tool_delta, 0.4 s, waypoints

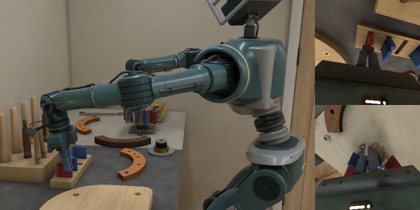R -93 439 1529, 1 100 0, -91 0 40, 7. L -275 474 1057, 16 99 -2, 10 0 99, 7. Base. Camera 1271, 0 25 97, 100 -1 0

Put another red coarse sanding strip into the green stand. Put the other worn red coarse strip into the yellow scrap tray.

R500499429500500500493 L481531432501501513493 B500500500
